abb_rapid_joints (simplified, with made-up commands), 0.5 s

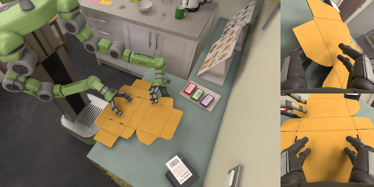R joints -38 -43 70 73 -26 -63 157, 542 -13 38, 88 -1 -47, -1 -100 0, 100, tips 18 -58 147, 18 58 146, -18 58 147, -18 -58 146. L joints 11 33 37 16 90 -90 68, 733 106 59, 39 -81 -45, -58 -59 56, 60, tips 18 38 147, 18 -39 146, -18 -38 147, -18 38 146. Torso joints 589. Base. Camera 940 -464 976, -31 50 -81, 88 48 -4
T_ROB_R: MoveAbsJ [-38.0,-42.9,70.5,72.6,-26.3,-62.7,156.6], v10, fine, tool0;
T_ROB_R: g_MoveTo 100.3;
T_ROB_R: Set_thumb [18.4,-58.2,146.8];
T_ROB_R: Set_index [18.4,58.1,146.4];
T_ROB_R: Set_middle [-18.4,57.8,146.8];
T_ROB_R: Set_ring [-18.4,-58.1,146.3];
T_ROB_L: MoveAbsJ [11.3,33.1,37.1,15.7,90.2,-89.7,68.0], v10, fine, tool0;
T_ROB_L: g_MoveTo 60.1;
T_ROB_L: Set_thumb [18.4,37.6,146.6];
T_ROB_L: Set_index [18.4,-38.5,146.4];
T_ROB_L: Set_middle [-18.4,-37.7,147.1];
T_ROB_L: Set_ring [-18.4,37.9,146.2];
Set_torso [588.6];
Set_base [0.0,0.0,0.0];

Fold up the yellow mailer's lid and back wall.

T_ROB_R: MoveAbsJ [-38.0,-41.4,67.6,71.0,-28.8,-59.8,158.2], v40, fine, tool0;
T_ROB_R: g_MoveTo 100.4;
T_ROB_R: Set_thumb [18.4,-58.3,146.8];
T_ROB_R: Set_index [18.4,58.4,147.2];
T_ROB_R: Set_middle [-18.4,57.9,147.1];
T_ROB_R: Set_ring [-18.4,-58.5,147.2];
T_ROB_L: MoveAbsJ [13.0,28.0,42.3,18.8,97.5,-96.3,64.2], v80, fine, tool0;
T_ROB_L: g_MoveTo 48.8;
T_ROB_L: Set_thumb [18.4,37.8,146.7];
T_ROB_L: Set_index [18.4,-37.9,147.4];
T_ROB_L: Set_middle [-18.4,-38.0,147.1];
T_ROB_L: Set_ring [-18.4,38.0,146.2];
Set_base [-0.1,0.0,0.0];
